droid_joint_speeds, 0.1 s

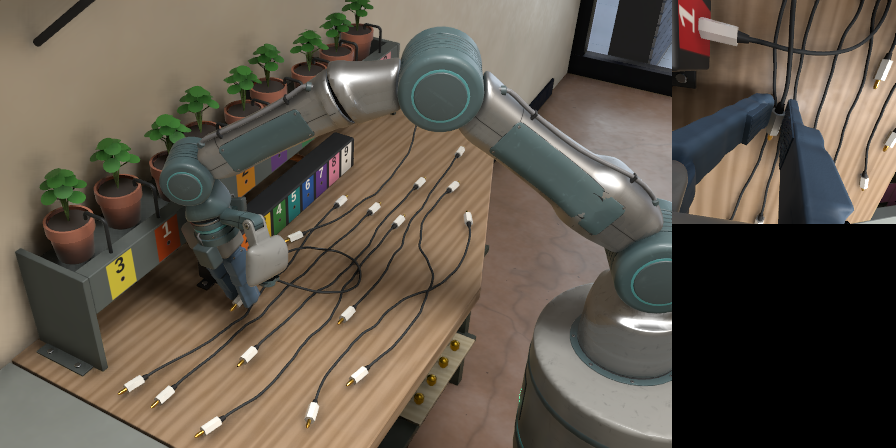R joints -23 46 75 -4 74 -59, 588 216 38, -22 -16 -96, -97 13 20, 13. Torso joints 60. Base. Camera -8 1009 886, 39 -71 -58, -87 -49 1

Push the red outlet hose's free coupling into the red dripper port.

[0.03, -0.43, 0.40, 0.50, 0.01, 0.82, 1.00, 0.000, 0.000, 0.000, 0.00]
